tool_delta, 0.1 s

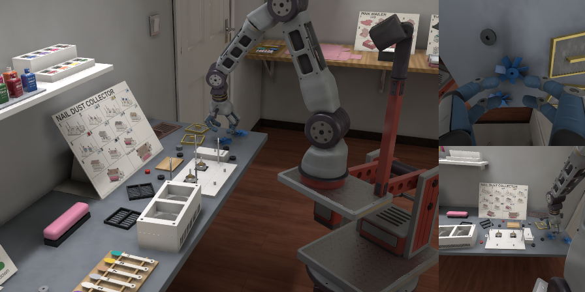R 17 697 1744, 10 97 24, -94 1 34, 35, tips 18 -25 131, 18 26 131, -18 25 131, -18 -25 131. Base. Camera 1530, 0 40 92, 100 0 0

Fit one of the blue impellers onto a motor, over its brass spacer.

R492501518500499500499t500500500i500499500m500500500r500500500
